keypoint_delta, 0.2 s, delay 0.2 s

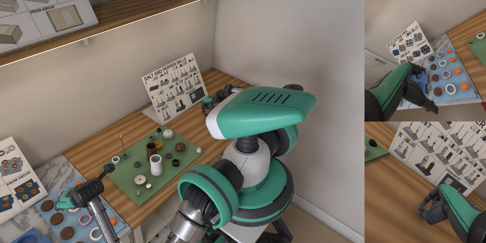R 146 1005 1238, -6 100 -8, -75 1 66, 7, tips 16 30 124, 16 59 125, 6 45 63, -10 41 57, -22 41 52. L -334 798 481, 0 100 0, 88 0 -47, 96, tips 15 12 123, 21 -106 124, 4 -106 125, -13 -107 122, -28 -104 102. Base. Camera 1037, 0 65 76, 100 0 0

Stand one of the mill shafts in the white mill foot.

R474502472543496559553496549t502515496i502485495m500500499r499501499l500500499 L500500500 B500500500
